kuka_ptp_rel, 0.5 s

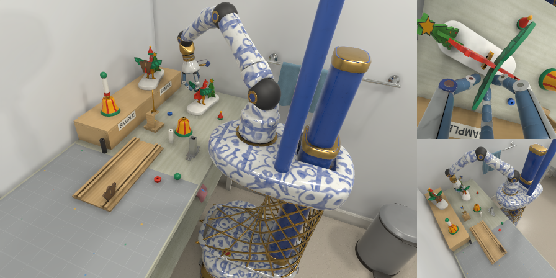R joints 39 50 5 77 -12 64 -110, 464 -334 114, -20 -1 -98, 14 99 -4, 20, tips 0 -21 147, 14 9 146, -14 9 147. Torso joints 531. Base. Camera -36 857 766, 25 -75 -61, -93 -36 6

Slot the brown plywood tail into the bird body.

PTP_REL {A1 0.03, A2 -1.00, A3 0.12, A4 -0.19, A5 0.11, A6 1.18, A7 -0.17}
GRIP(32.1)
SET_thumb({thumb_x 0.0, thumb_y -4.5, thumb_z -0.5})
SET_index({index_x 5.5, index_y 2.8, index_z 0.0})
SET_middle({middle_x -6.2, middle_y 2.9, middle_z 0.0})
